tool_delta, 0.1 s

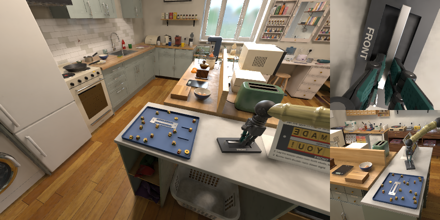R 468 586 497, -6 100 -1, 0 1 100, 12. Base. Camera 1507, 0 59 81, 100 0 0

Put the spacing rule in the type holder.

R498500502500500500495 B500500500
